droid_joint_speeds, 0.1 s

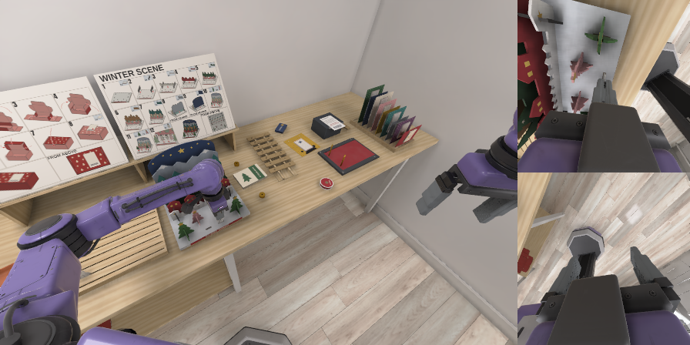R joints 170 65 29 117 -22 -114 75, 400 -320 360, 0 0 -100, 0 -100 0, 94. L joints 54 50 113 104 -78 -108 36, 481 209 68, 0 -1 -100, -75 -66 1, 2. Torso joints 786. Base. Camera 128 12 701, 67 11 -74, 16 -99 0

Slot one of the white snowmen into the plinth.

[0.02, 0.01, -0.01, 0.01, 0.00, -0.01, 0.01, 0.00, -0.04, -0.01, -0.03, -0.01, -0.08, 0.07, -0.03, 1.00, 0.000, 0.000, 0.000, 0.00]
